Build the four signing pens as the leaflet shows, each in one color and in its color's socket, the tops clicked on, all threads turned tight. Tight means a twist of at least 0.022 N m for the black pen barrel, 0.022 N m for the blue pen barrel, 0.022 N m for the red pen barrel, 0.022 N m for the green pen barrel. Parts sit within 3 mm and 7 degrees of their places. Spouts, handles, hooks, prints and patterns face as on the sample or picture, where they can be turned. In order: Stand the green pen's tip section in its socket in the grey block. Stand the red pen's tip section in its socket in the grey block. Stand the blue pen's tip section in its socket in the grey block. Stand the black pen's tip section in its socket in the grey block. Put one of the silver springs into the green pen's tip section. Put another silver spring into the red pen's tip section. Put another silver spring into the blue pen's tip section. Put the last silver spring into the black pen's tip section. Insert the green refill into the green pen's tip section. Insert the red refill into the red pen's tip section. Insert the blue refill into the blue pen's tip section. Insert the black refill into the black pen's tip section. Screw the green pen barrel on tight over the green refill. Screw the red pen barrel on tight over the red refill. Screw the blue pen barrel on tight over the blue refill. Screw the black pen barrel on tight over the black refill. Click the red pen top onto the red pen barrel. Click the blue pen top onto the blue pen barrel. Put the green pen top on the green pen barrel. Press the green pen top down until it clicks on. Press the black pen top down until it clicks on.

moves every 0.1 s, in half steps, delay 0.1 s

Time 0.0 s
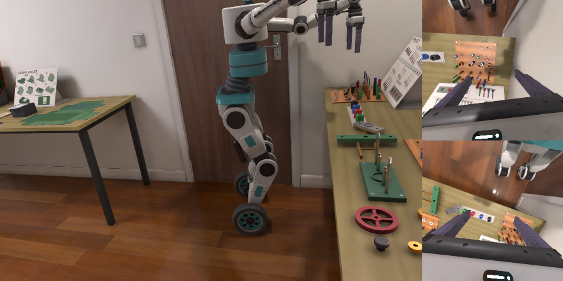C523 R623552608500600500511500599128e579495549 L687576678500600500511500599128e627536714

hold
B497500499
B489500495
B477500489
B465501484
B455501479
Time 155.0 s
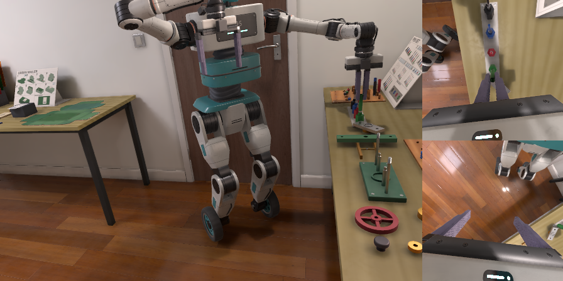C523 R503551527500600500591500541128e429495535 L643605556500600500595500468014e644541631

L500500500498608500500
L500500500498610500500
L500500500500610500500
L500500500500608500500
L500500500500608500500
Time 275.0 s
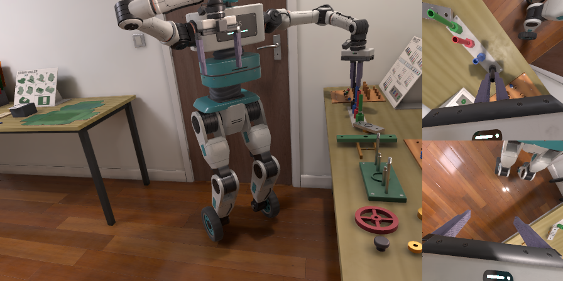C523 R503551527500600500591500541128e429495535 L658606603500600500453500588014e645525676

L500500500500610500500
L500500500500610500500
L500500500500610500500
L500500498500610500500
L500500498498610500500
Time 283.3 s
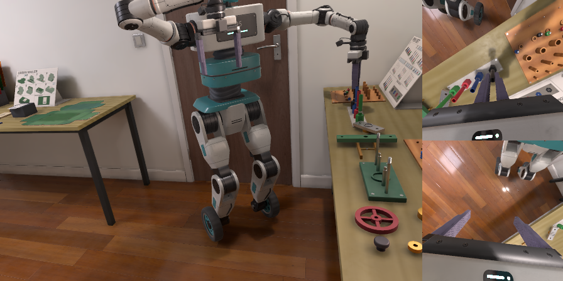C523 R503551527500600500591500541128e429495535 L658606603500600500578500562014e645526675

L500500498500606500500
L500500498500606500500
L500500500498606502500
L500500500498608502500
L498500500500608500500
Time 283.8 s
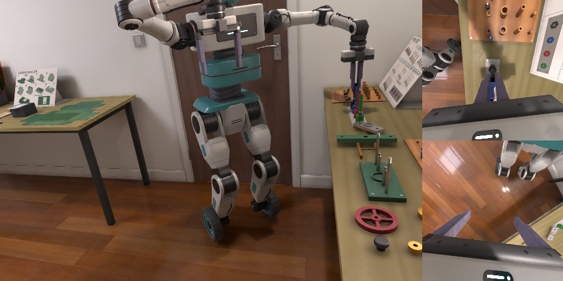C523 R503551527500600500591500541128e429495535 L658606602500600500595500468014e645526675

L500500500500606500506
L500500500500606500500
L500500500500584500500
L500500500500542500500
hold
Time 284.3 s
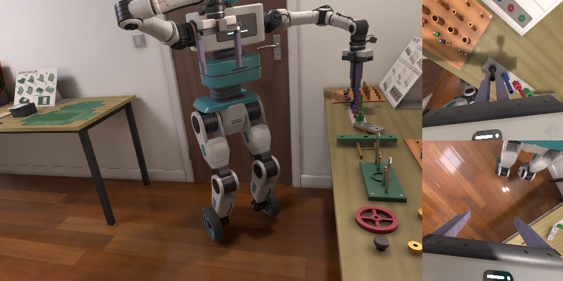C523 R503551527500600500591500541128e429495535 L658606603500600500536500407014e645526675

hold
hold
hold
L502500500500500500510
hold
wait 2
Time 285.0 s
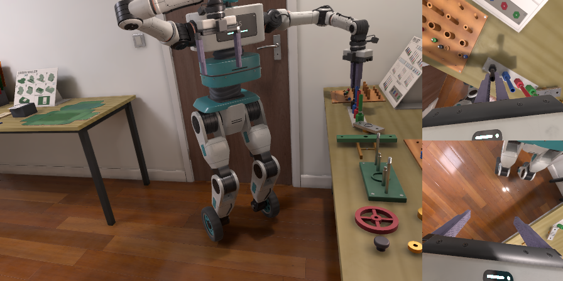C523 R503551527500600500591500541128e429495535 L658606602500600500535500406024e645526675

hold
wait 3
L500486500500500500489
L500468500
L500452502500496500500
L501448506500490500500
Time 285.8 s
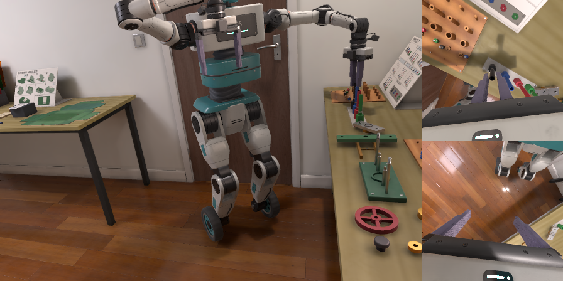C523 R503551527500600500591500541128e429495535 L658601602500600500535500406015e645524676

L504460520500478500500
L510474533500468500500
L512488541500464500500e485446527
L512496545500464502500e482452526
L512502545502464502500
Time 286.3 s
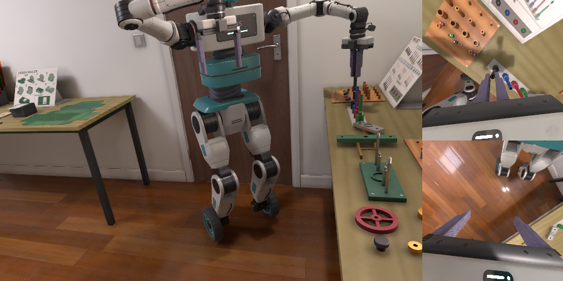C523 R503552527500600500591500541128e429495535 L660593610500600499558499418014e641510682

L512504545502464500500
L512506545500464500500
L512506545500464500500
L512508543502464500500
L514508542502464500500
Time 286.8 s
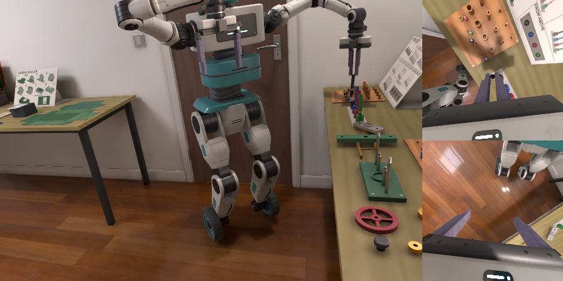C523 R503551527500600500591500541128e429495535 L663595621500600500580500440014e637501686

L514508542500464500500
L512506545500464500500
L512506545500464500500
L514508542500464500500
L514512540500464500500
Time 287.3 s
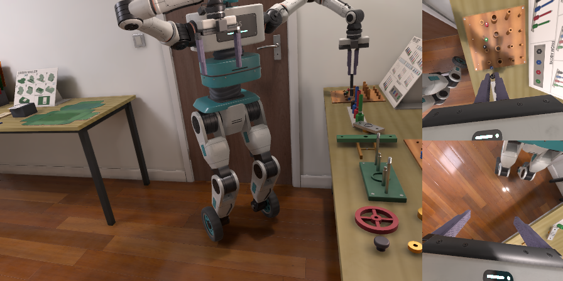C523 R503551527500600500591500541128e429495535 L667597634500600500597500475014e632493690

L512512543500464500500
L512514543502464500500
L512514541502464500500
L511518539500464500500
L511520539500464500500
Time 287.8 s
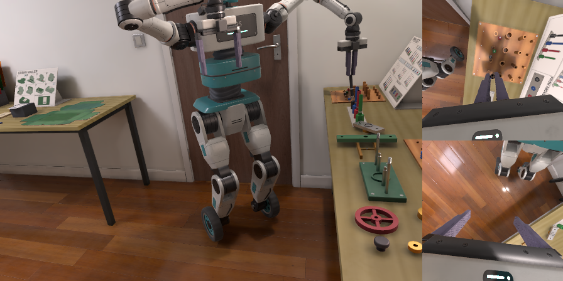C523 R503551527500600500591500541128e429495535 L670600644500600500600500506014e630491691

L511522539500464500500
L511526537500464500500
L510532531500464500500
L509536527502466500500
L506542521500466500497
